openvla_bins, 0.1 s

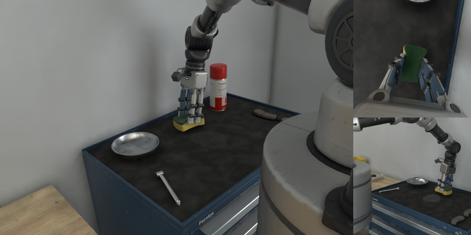R 44 -9 1044, -10 94 34, -52 -34 78, 45. Camera 1448, -5 -90 -42

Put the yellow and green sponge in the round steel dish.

118 122 117 128 128 128 90
